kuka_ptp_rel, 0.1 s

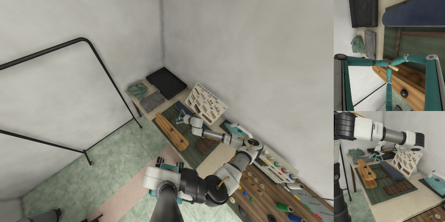R joints 74 47 -107 120 32 -35 -109, 564 16 973, 41 55 -72, -73 -28 -63, 8, tips 0 -9 166, 9 5 167, -10 5 167. Torso joints 482. Base. Camera 42 6 1990, 48 12 -87, 23 -97 0

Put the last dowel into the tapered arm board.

PTP_REL {A1 -2.64, A2 -2.32, A3 1.33, A4 -1.42, A5 -5.25, A6 0.01, A7 0.35}
GRIP(4.6)
